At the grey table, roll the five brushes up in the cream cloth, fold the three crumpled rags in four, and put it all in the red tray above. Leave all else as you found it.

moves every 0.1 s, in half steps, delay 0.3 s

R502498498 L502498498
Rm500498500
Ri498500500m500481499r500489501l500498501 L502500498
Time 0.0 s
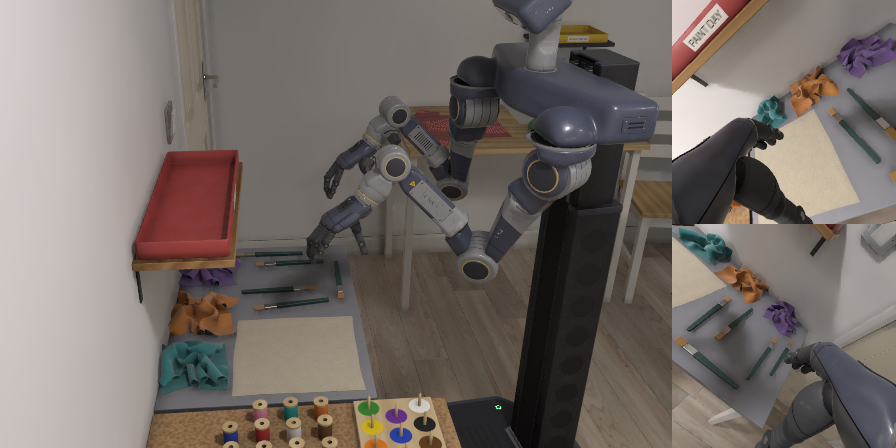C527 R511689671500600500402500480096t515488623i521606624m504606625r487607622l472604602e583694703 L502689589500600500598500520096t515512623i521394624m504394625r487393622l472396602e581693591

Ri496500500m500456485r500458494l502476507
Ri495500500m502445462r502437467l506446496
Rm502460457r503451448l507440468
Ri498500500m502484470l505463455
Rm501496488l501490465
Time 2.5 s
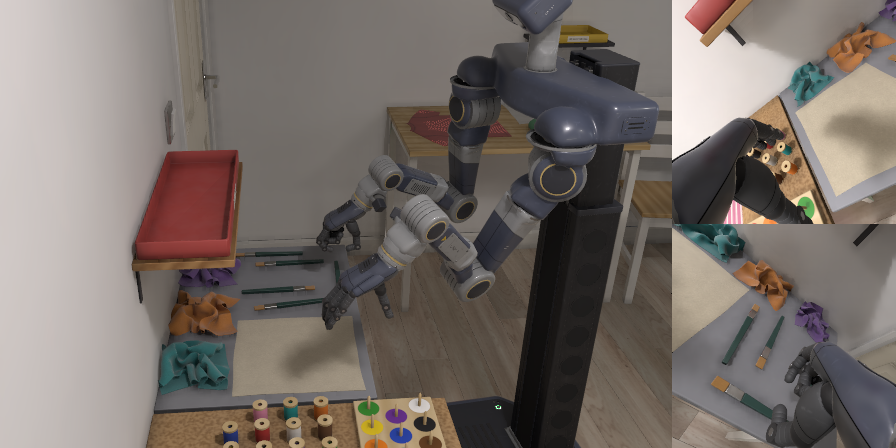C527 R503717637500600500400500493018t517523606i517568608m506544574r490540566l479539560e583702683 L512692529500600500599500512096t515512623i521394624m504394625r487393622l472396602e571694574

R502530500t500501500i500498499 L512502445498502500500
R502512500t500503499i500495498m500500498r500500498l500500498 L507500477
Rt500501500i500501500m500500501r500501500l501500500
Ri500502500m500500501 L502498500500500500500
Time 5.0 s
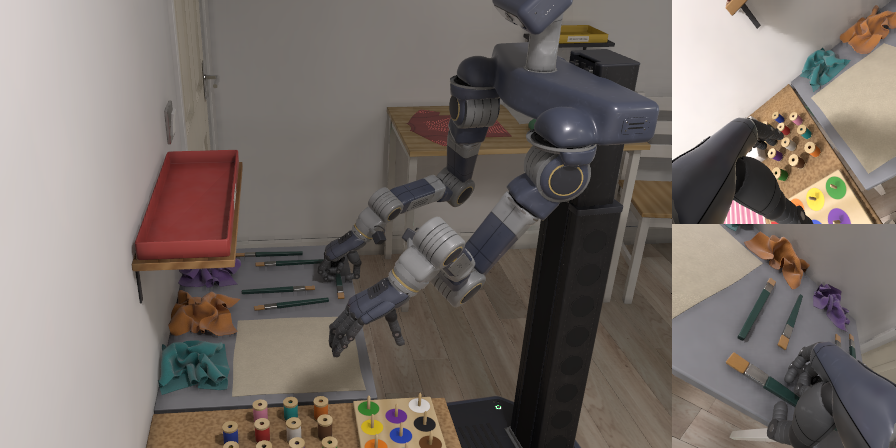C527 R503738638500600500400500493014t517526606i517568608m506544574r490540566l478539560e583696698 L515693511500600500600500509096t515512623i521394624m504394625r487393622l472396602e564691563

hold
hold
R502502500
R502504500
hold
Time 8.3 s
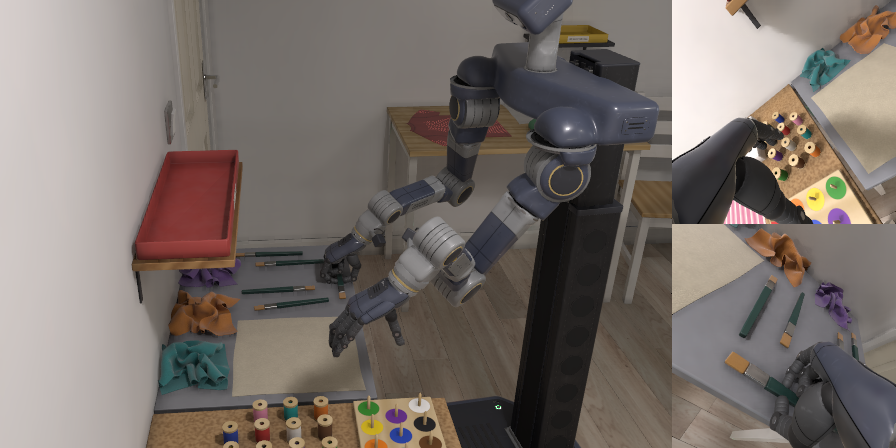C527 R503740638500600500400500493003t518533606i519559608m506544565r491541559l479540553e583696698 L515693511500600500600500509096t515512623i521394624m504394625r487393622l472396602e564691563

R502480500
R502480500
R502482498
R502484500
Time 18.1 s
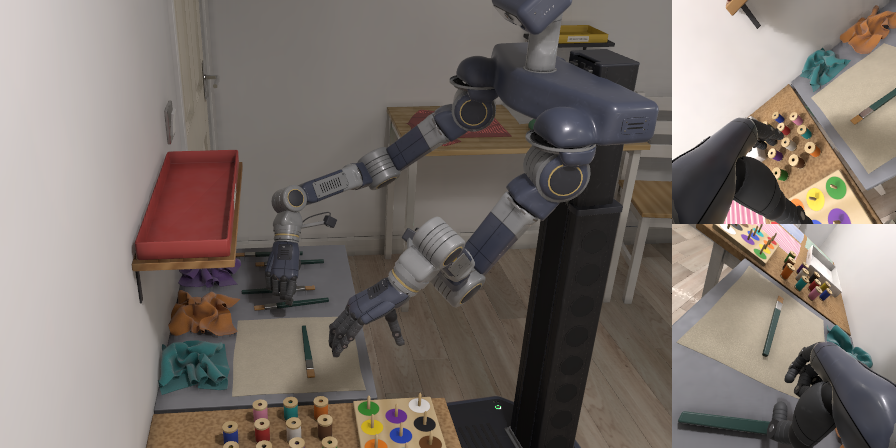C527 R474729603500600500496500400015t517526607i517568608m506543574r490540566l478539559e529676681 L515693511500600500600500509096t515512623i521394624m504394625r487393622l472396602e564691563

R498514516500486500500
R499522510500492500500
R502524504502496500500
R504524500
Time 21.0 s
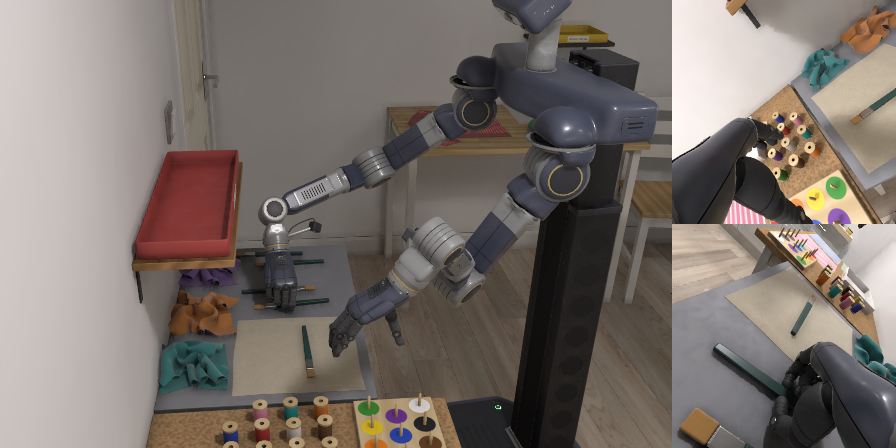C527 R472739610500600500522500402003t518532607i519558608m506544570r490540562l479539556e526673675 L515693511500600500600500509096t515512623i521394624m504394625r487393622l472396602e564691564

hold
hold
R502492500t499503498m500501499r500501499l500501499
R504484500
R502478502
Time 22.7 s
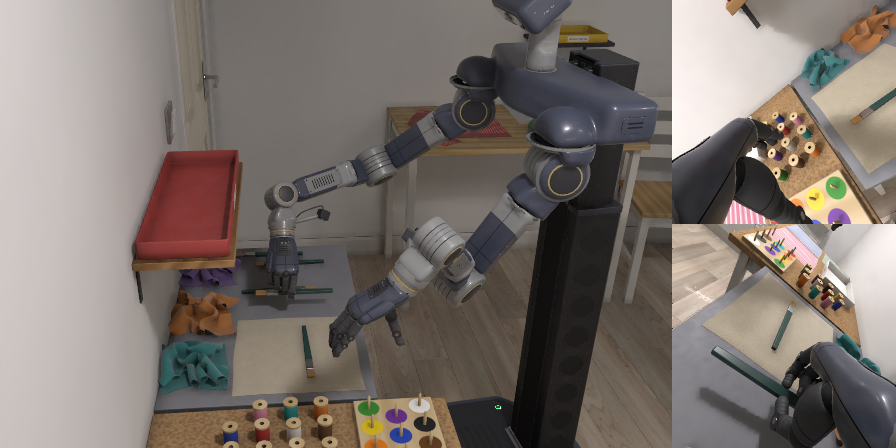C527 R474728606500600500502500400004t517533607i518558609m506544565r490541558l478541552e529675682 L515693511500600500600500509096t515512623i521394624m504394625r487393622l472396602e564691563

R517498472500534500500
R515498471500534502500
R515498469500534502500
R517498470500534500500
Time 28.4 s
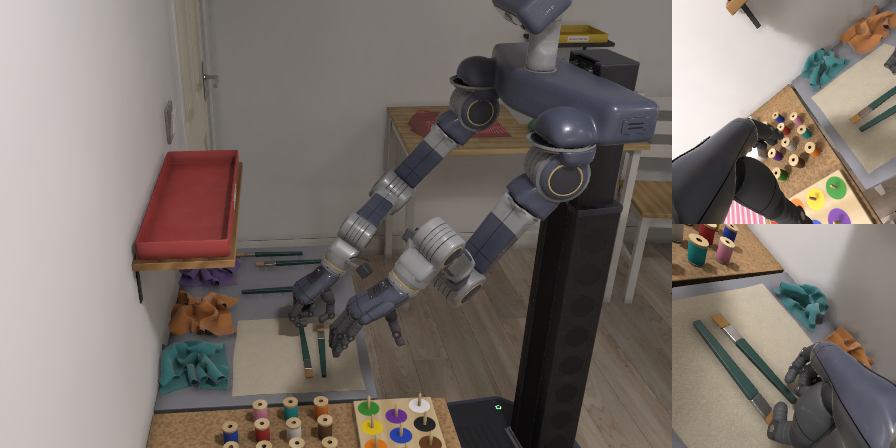C527 R487731581500600501411500455014t517526607i517568608m506543574r490540565l479539559e538687667 L515693511500600500600500509096t515512623i521394624m504394625r487393622l472396602e564691563

R483496546500464500500i500501500
R483496546498464500500e493484546
R483498546500466500500
R481496548500466500500
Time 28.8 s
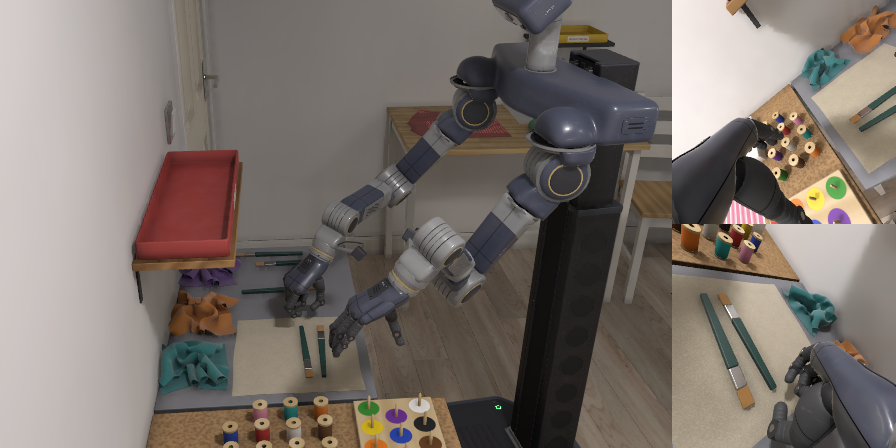C527 R483730590500600501424500435014t517526607i517568608m506543574r490540566l479539559e539687675 L515693511500600500600500509096t515512623i521394624m504394625r487393622l472396602e564691563

R483496546500464500500
R481496546500464500500
R481496546500466500500
R483496546500466500500
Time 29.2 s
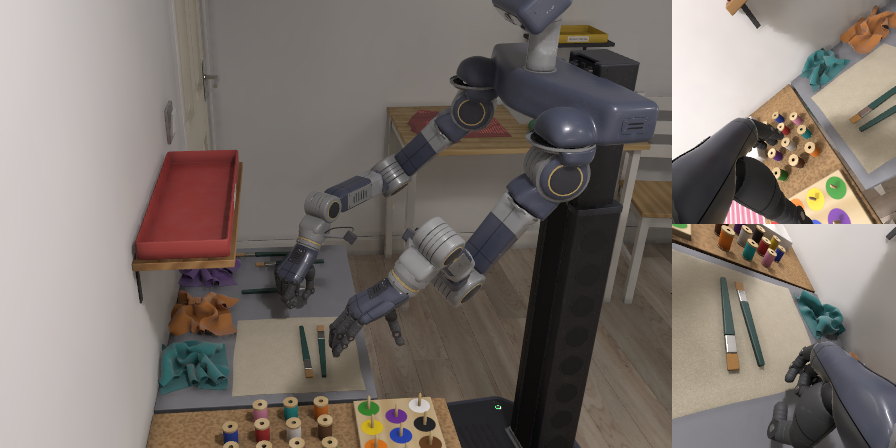C527 R478730602500600500446500416015t517526607i517568608m506543574r490540566l479539559e537682686 L515693511500600500600500509096t515512623i521394624m504394625r487393622l472396602e564691563

R483496546500464500500t500499500
R483496546500464500500
R483496546500466500500
R483498546500464500500e474472499
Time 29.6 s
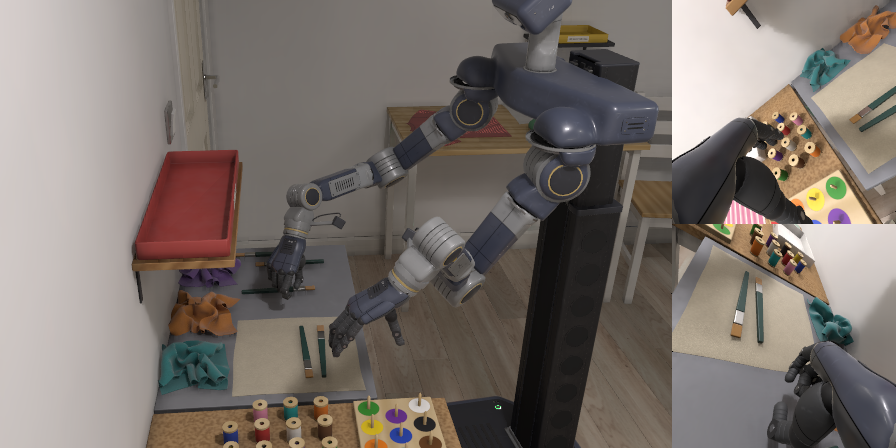C527 R474729610500600500467500406015t517526607i517568608m506543574r490540566l479539559e536679690 L515693511500600500600500509096t515512623i521394624m504394625r487393622l472396602e564691563

R483498544500464500500
R483500540500468500500
R488504533500474500500
R493510523502482500500
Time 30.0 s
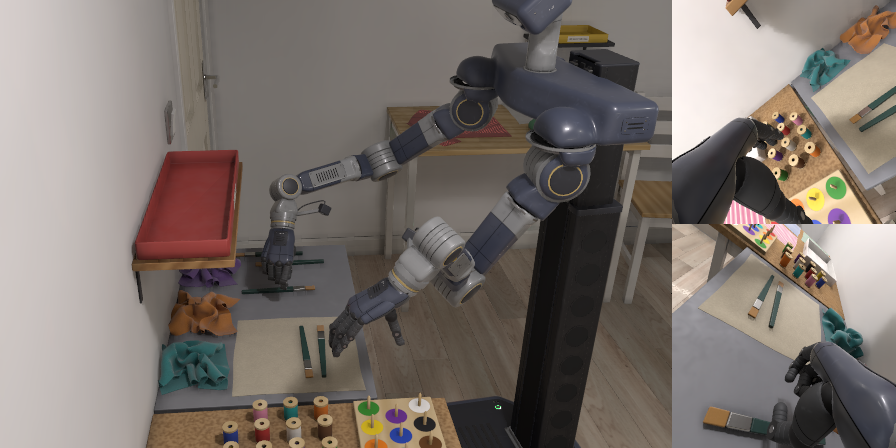C527 R469729622500600500497500400015t517525606i517568608m506543574r490540566l479539559e531673690 L515693512500600500600500509096t515512623i521394624m504394625r487393622l472396602e564691563

R496516516502488500500
R499522508
R502524502
R502522500
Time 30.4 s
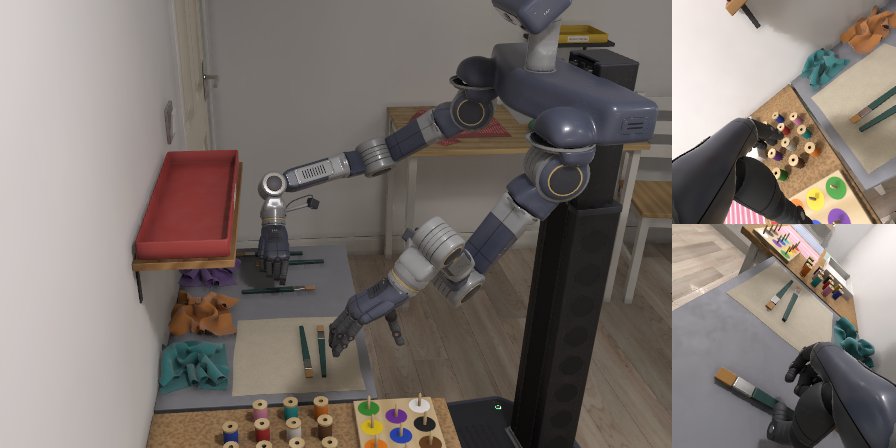C527 R467730627500600500511500401015t517525607i517568608m506543574r490540566l479539559e528671688 L515693512500600500600500509096t515512623i521394624m504394625r487393622l472396602e564691563

R502520500
R502516500
R502512500
R502508500
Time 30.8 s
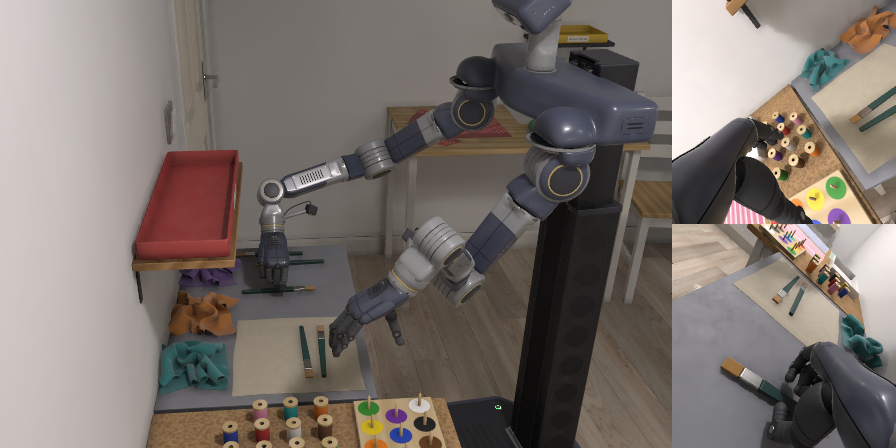C527 R467736628500600500512500401015t517525607i517568608m506543574r490540566l479539559e528672686 L515693512500600500600500509096t515512623i521394624m504394625r487393622l472396602e564691563

R502506500
R502504500
R504504500
hold
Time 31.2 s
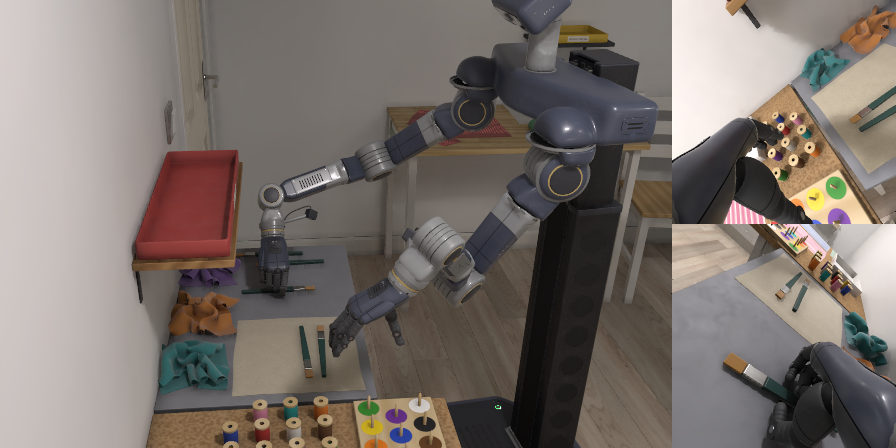C527 R467739628500600500512500401015t517525607i517568608m506543574r490540566l479539559e528673685 L515693511500600500600500509096t515512623i521394624m504394625r487393622l472396602e564691563

R502500500
hold
hold
hold
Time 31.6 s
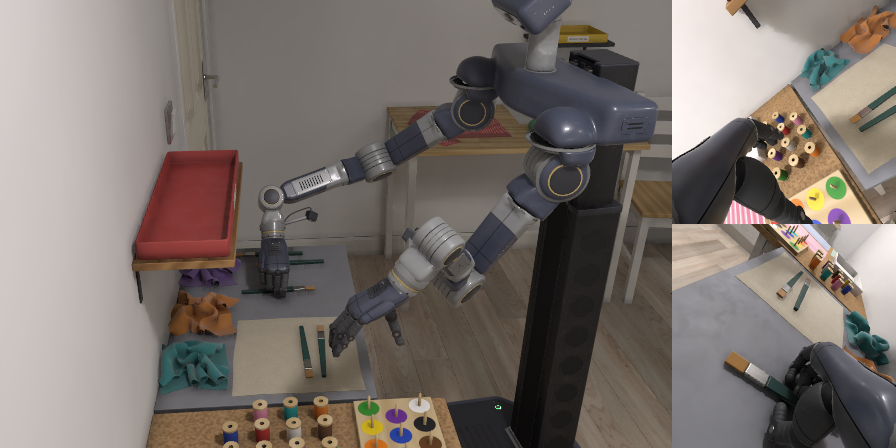C527 R467740628500600500512500401015t517525607i517568608m506543574r490540566l479539559e528673684 L515693512500600500600500509096t515512623i521394624m504394625r487393622l472396602e564691563

hold
R502498498
hold
hold
R504498500
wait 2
Rt501505500i501495500
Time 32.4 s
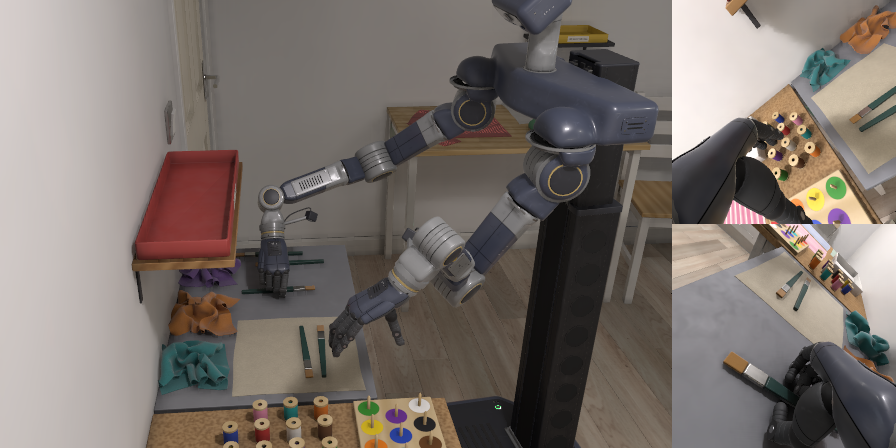C527 R467739627500600500512500401015t517525607i517568608m506543574r490540566l479539559e528673684 L515693511500600500600500509096t515512623i521394624m504394625r487393622l472396602e564691563

hold
Ri500495500
Rt500502500i500495500
Ri501495500
Rt500502500i501495500
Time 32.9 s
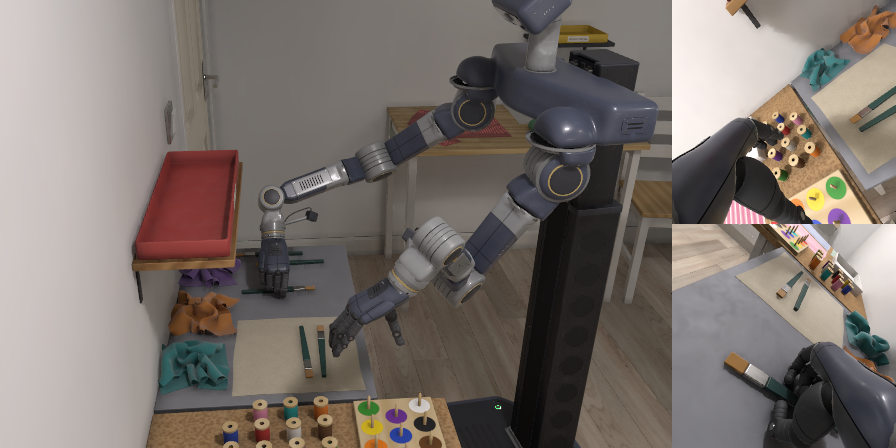C527 R467739627500600500512500401010t518529607i518565608m506543574r490540566l479539559e528673684 L515693511500600500600500509096t515512623i521394624m504394625r487393622l472396602e564691563

Rt500503500i501495500
Rt500500499i500499499
Rt500501498i500498498m500500499r500500499
Rt500503498i500497497m500500497r500500497l501500498
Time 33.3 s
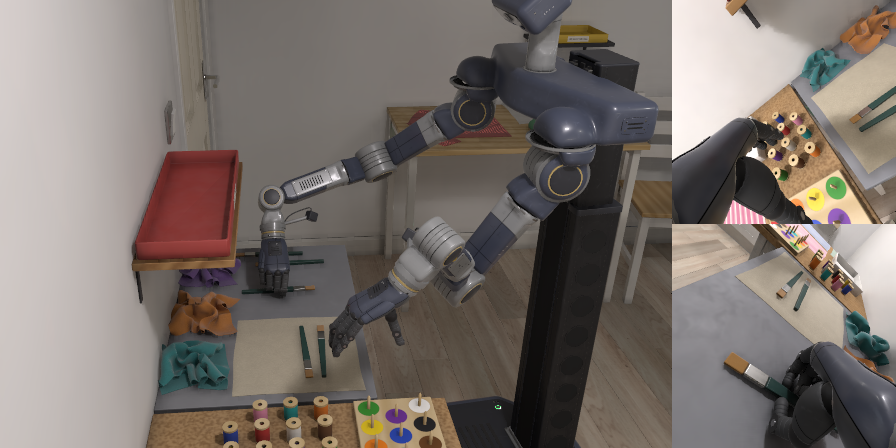C527 R467739627500600500512500401005t518531607i519559608m507543574r490540566l479539559e528673684 L515693511500600500600500509096t515512623i521394624m504394625r487393622l472396602e564691563

hold
Rt500503499i500496499m500500497r500500497l501500497
Ri501495498m500500497r500500497
Rm500500497l500500497
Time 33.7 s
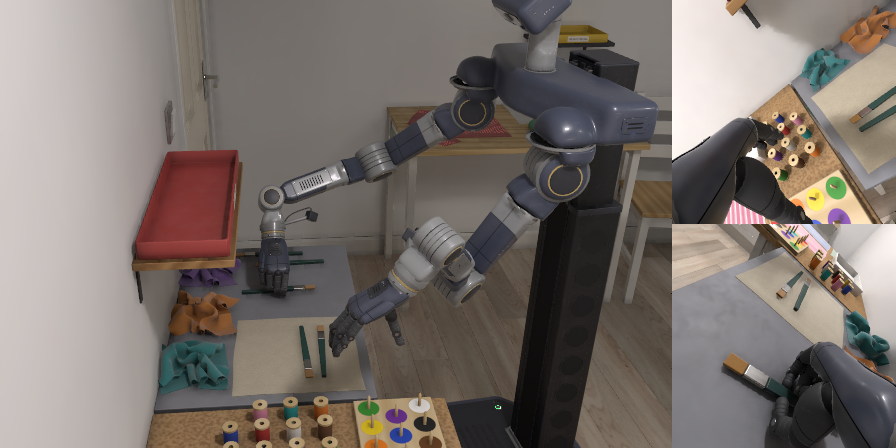C527 R467739627500600500512500401004t518532606i518558607m507543573r490540565l479539559e528673684 L515693511500600500600500509096t515512623i521394624m504394625r487393622l472396602e564691563

Rm500500497r500500497
hold
Rm500500497r499501498l500501499
hold
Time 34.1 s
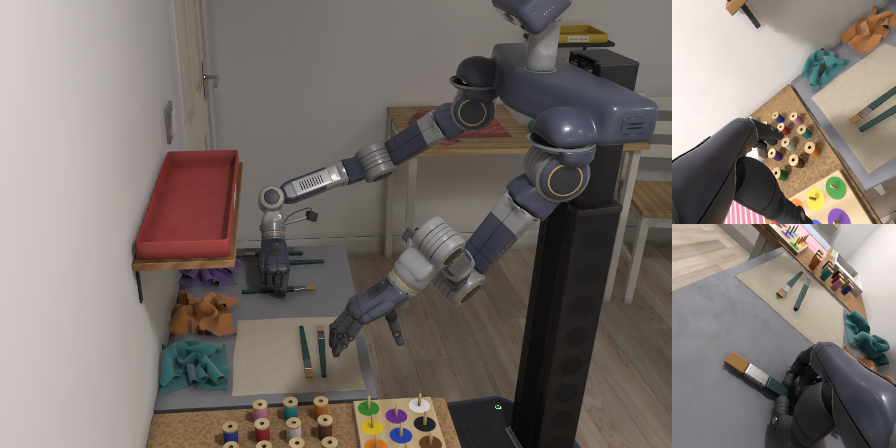C527 R467739627500600500512500401003t518533606i518559608m507544569r491540561l479539555e528673684 L515693511500600500600500509096t515512623i521394624m504394625r487393622l472396602e564691563

hold
R502490500m500501499r500501499l500501499
R502482500
R502478500
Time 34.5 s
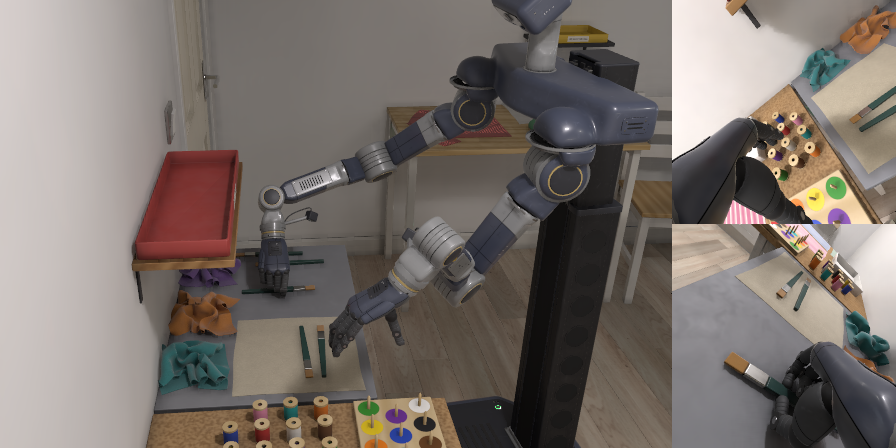C527 R467739627500600500512500401003t518533606i518559608m507544565r490541559l479540553e528673684 L515693511500600500600500509096t515512623i521394624m504394625r487393622l472396602e564691563

R502478500
R502474500
R502470500e495486510
R505470494500502500500
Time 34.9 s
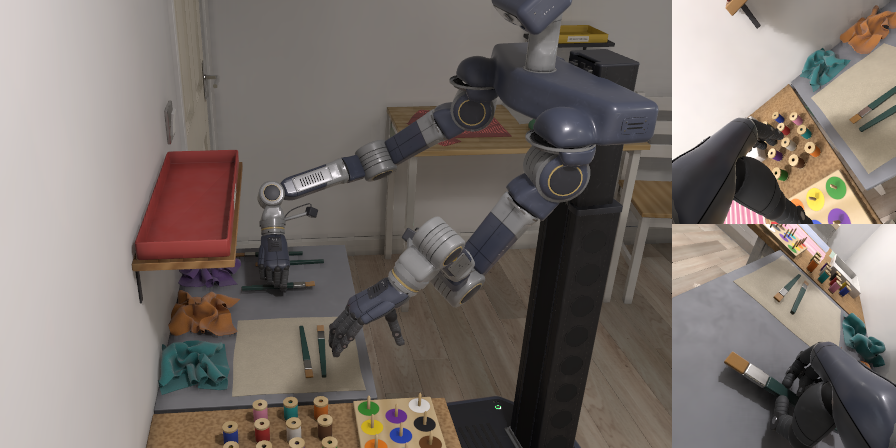C527 R467735627500600500512500401003t518533606i518559608m507544565r490541558l478541553e528672686 L515693512500600500600500509096t515512623i521394624m504394625r487393622l472396602e564691563

R507474489500508500500
R511482477500516500500
R512488467500524500500
R515494459500530500500
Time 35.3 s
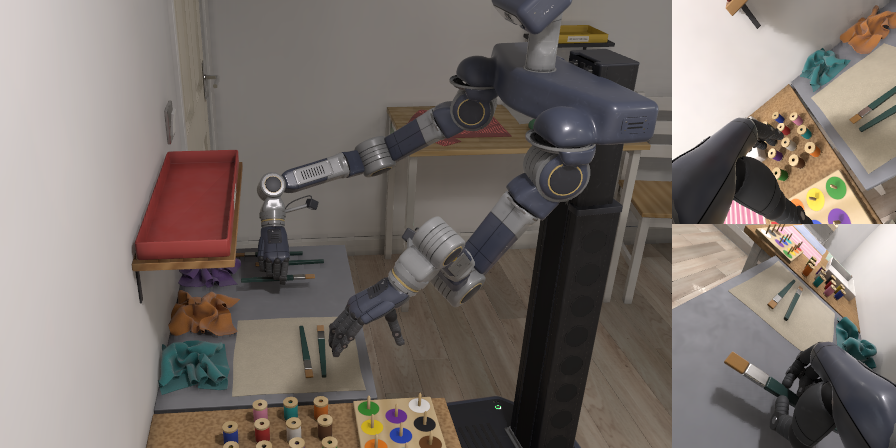C527 R467730626500600500511500401003t518533606i518559608m507544565r490541558l478541553e528671688 L515693512500600500600500509096t515512623i521394624m504394625r487393622l472396602e564691563

R517496456500532500500
R519498452500534500500
R519498452500534500500e510512501
R519498452498534502500e506510499
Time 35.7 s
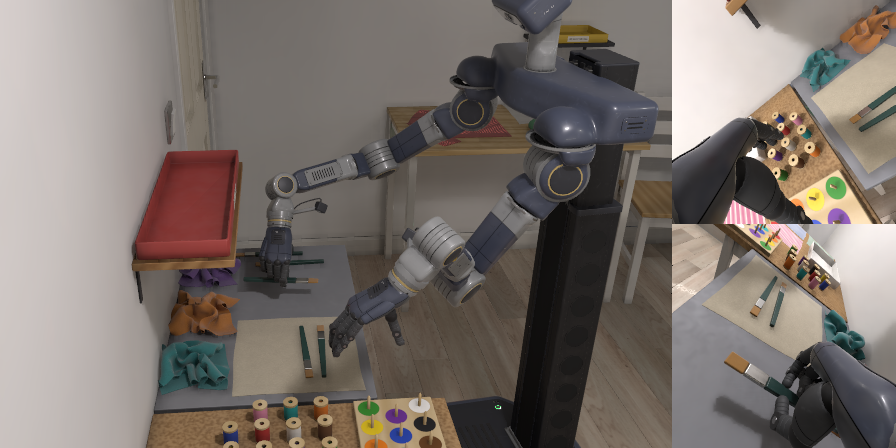C527 R470728619500600501492501400003t518533606i518559608m507544565r490541558l478541553e530673690 L515693512500600500600500509096t515512623i521394624m504394625r487393622l472396602e564691564

R519498454500536502500
R519498452500536500500
R517498452498534500500
R517498452498534500500
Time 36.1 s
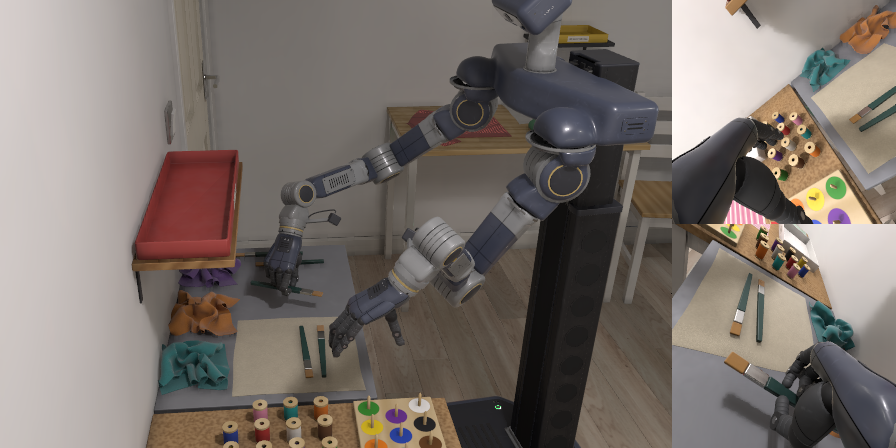C527 R473728608500600500466500406003t518533606i518559608m507544565r490541558l478541553e533676690 L515693511500600500600500509096t515512623i521394624m504394625r487393622l472396602e564691563

R519498452500534500500
R519498452500536500500
R519498452500536500500
R517498452500534500500
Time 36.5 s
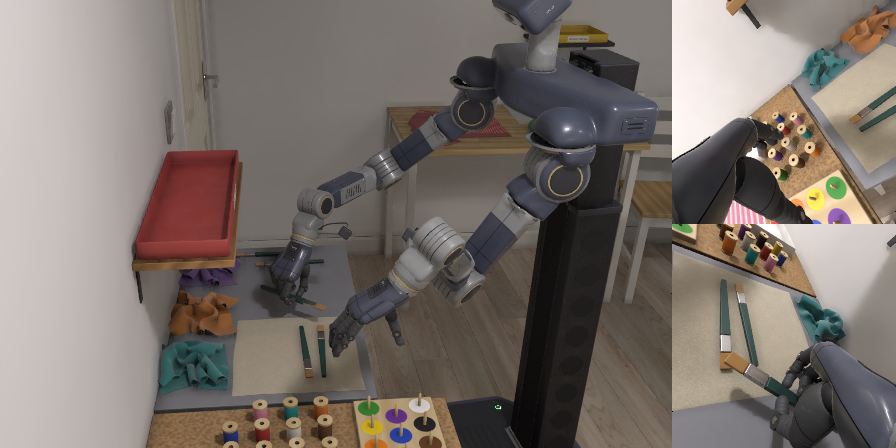C527 R477728596500600500440500420003t518533606i518559608m507544565r490541558l478541553e534680684 L515693511500600500600500509096t515512623i521394624m504394625r487393622l472396602e564691563

R519498452500534500500e491502453
R517498454500536502500e491498451
R517496454500536502500
R519498454500536500500
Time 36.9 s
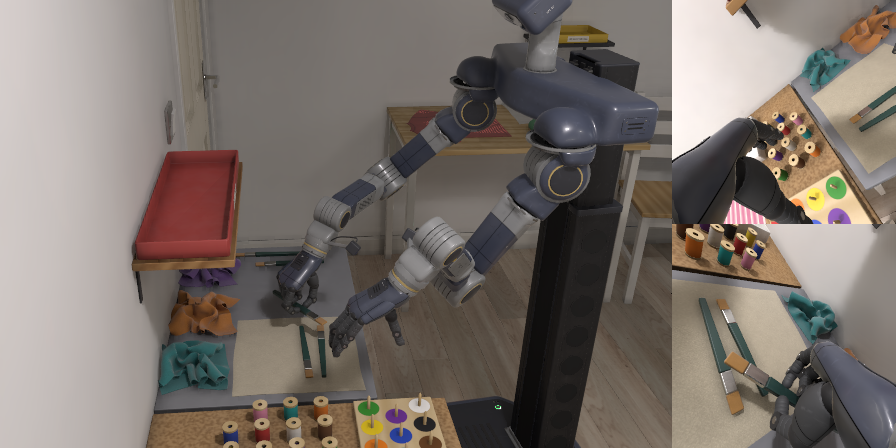C527 R481728586501600500421501438003t518533606i518559608m507544565r490541558l478541553e533682674 L515693511500600500600500509096t515512623i521394624m504394625r487393622l472396602e564691563

R519498454500534500500
R517498454500534500500
R517498454500534500500
R517500456500532502500
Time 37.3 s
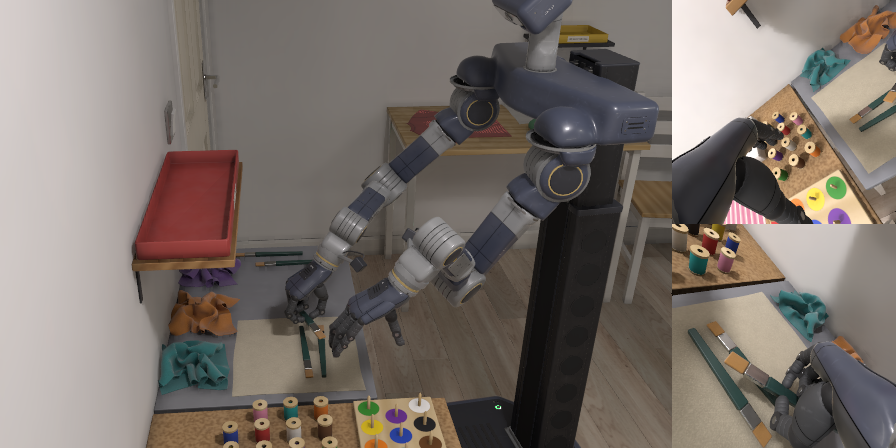C527 R485728577500600500409500459003t518533606i518559608m507544565r490541558l478541553e532682665 L515693511500600500600500509096t515512623i521394624m504394625r487393622l472396602e564691564

R514504461500526502500
R511512473500518500500
R506518481500512500500
R505524489
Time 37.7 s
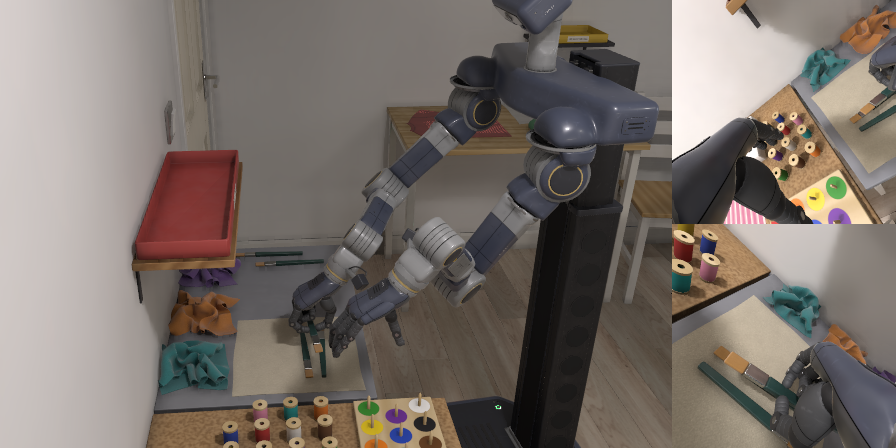C527 R488728566500600500402500482003t518533606i518559608m507544565r490541558l478541553e532679650 L515693511500600500600500509096t515512623i521394624m504394625r487393622l472396602e564691564

R503524492
R502516496
hold
hold
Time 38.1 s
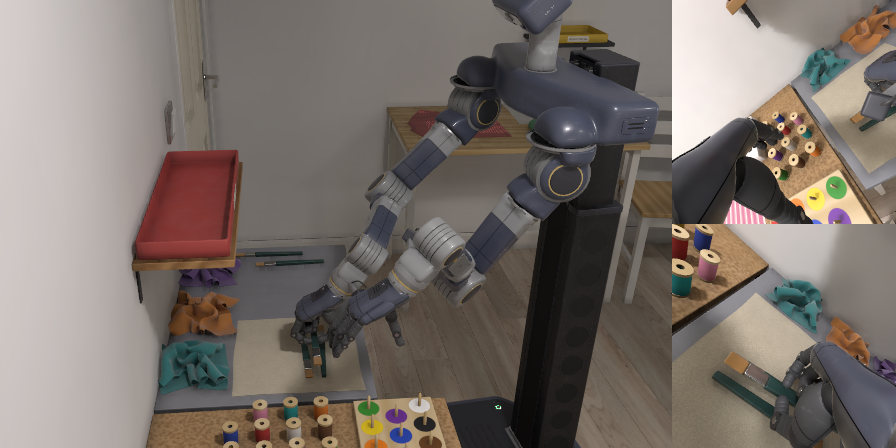C527 R489732562500600500401500489003t518533606i518559608m507544565r490541558l478541553e534678643 L515693511500600500600500509096t515512623i521394624m504394625r487393622l472396602e564691564

hold
hold
hold
R502498504
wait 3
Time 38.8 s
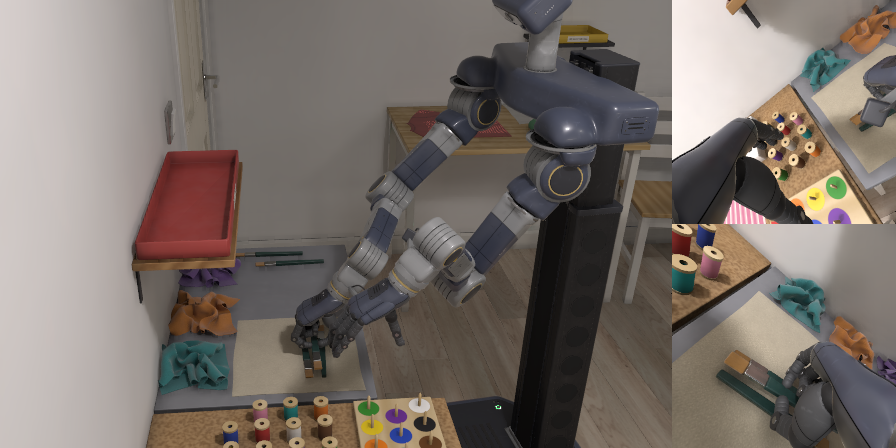C527 R489734562500600500401500489003t518533606i518559608m507544565r490541558l478541553e534678642 L515693511500600500600500509096t515512623i521394624m504394625r487393622l472396602e564691564

R500502502
R500506502
R502508504
R502508504
R500506504
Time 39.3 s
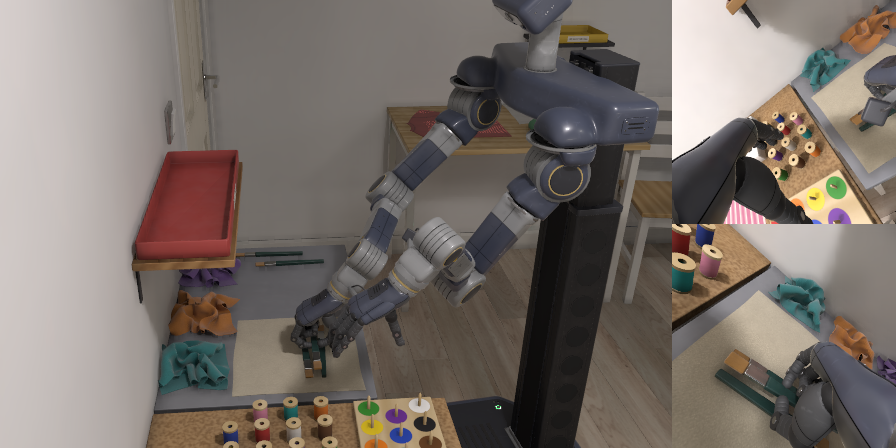C527 R489734562500600500401500489003t518533606i518559608m507544565r490541558l478541553e534679642 L515693511500600500600500509096t515512623i521394624m504394625r487393622l472396602e564691564

R500506502
hold
hold
Rt499501500r500501499
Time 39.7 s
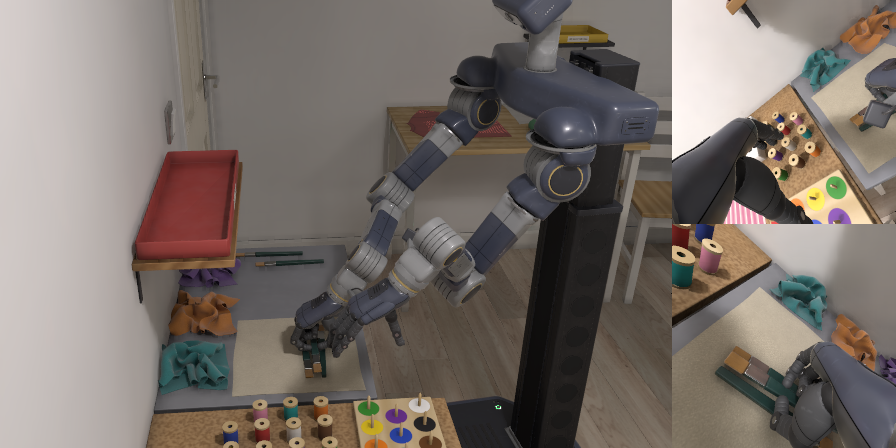C527 R489737562500600500401500489003t518533606i518559608m507544565r490541558l478541553e535679642 L515693511500600500600500509096t515512623i521394624m504394625r487393622l472396602e564691564

hold
Ri501496498
Rt500501499i500499499r500499500
Rt501500499i500501500
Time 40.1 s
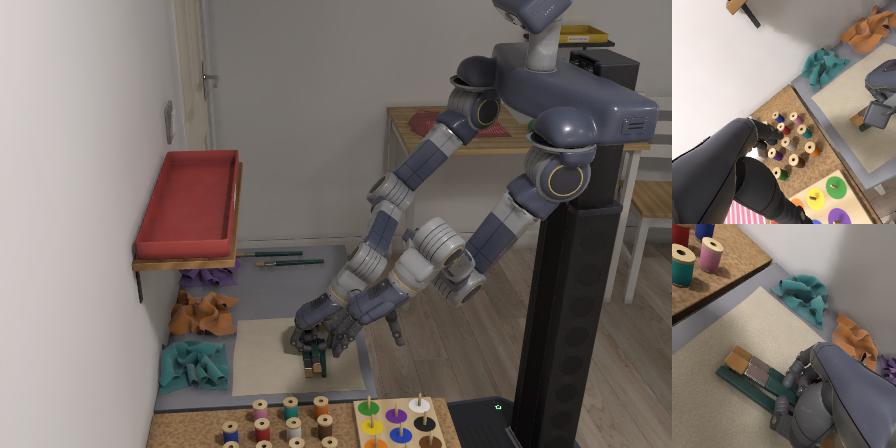C527 R489737562500600500401500489004t517533607i518559608m507544565r490542557l478541552e535679642 L515693511500600500600500509096t515512623i521394624m504394625r487393622l472396602e564691564

Rt501498499i500502500
Rt501496501i500503500
Rt500496500i500503500
Rt499498500i499504500m500500502r500500502l500500502
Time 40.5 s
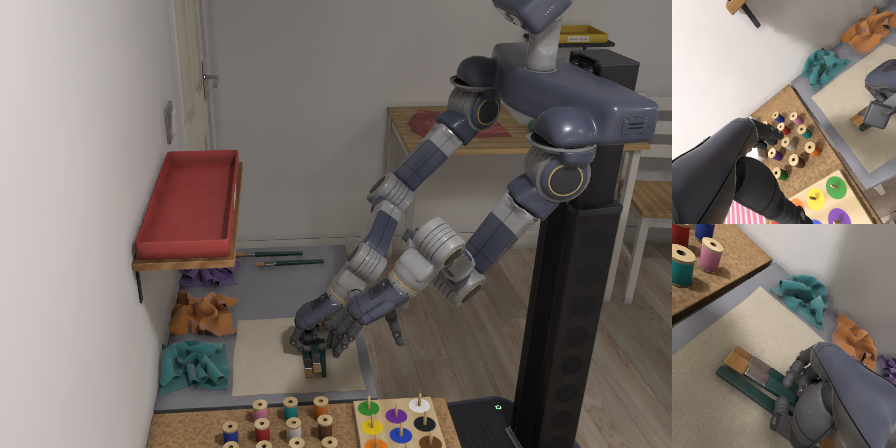C527 R489737562500600500401500489005t518533606i518560608m507544565r490541557l478541552e535679642 L515693511500600500600500509096t515512623i521394624m504394625r487393622l472396602e564691564

Rm500499505r500499504l500500503
Rt500501500m500500506l500499503
Rm500500506l500500503
Rm500500504r500500502
